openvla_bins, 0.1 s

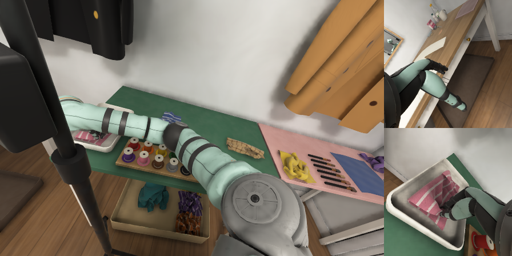R -356 29 573, -26 74 62, 15 -61 78, 0, tips 13 34 105, 19 44 106, 3 41 105. L -608 115 141, -26 73 63, 86 47 -19, 81, tips 13 10 103, 18 -89 104, 3 -89 105. Base. Head -55 30. Camera 499, 26 -73 -63

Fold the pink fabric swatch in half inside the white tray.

129 128 128 128 128 128 0 128 128 128 128 128 128 128 128 128 128 128 128 128 128 128 255 128 128 128 128 128 128 128 128 128 128 128 128 128 128
